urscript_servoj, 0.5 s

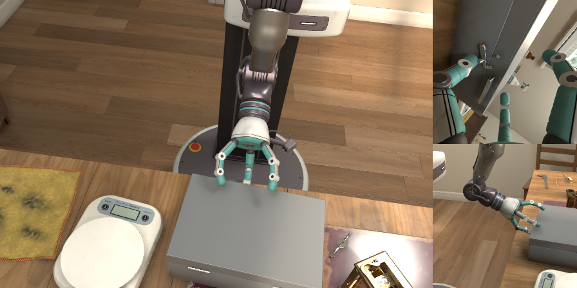R joints 1 75 127 -87 7, 504 -5 92, 90 -1 -43, 42 -12 90, 85, tips 0 -45 123, 50 29 124, -39 22 123. Torso joints 665. Camera 949 -30 703, -66 -5 -75, -13 99 5
servoj([0.0143, 1.3136, 2.2214, -1.5245, 0.1185])
rq_move(73)
set_thumb([0.000, -0.045, 0.123])
set_index([0.050, 0.029, 0.124])
set_middle([-0.039, 0.022, 0.123])
set_torso([0.665])

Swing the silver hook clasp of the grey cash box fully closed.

servoj([0.0214, 1.1575, 2.1659, -1.0895, 0.2377])
rq_move(74)
set_thumb([0.000, -0.044, 0.123])
set_middle([-0.039, 0.023, 0.123])
